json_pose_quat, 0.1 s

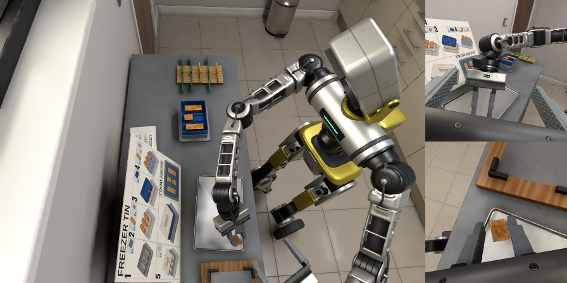R 486 170 57, -9 57 -82, 99 16 0, 34. L 452 261 220, 16 -99 -7, -99 -15 -8, 110. Base. Camera 701 256 1028, -26 -42 -87, -91 40 8
{"right": {"position": [0.486, 0.170, 0.057], "rotation": [0.230, -0.619, -0.725, -0.196], "gripper": 0.034}, "left": {"position": [0.452, 0.261, 0.220], "rotation": [0.421, 0.537, -0.496, 0.536], "gripper": 0.110}, "base": [0.000, 0.000, 0.000]}

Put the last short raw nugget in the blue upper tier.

{"right": {"position": [0.486, 0.170, 0.033], "rotation": [0.229, -0.625, -0.720, -0.197]}}
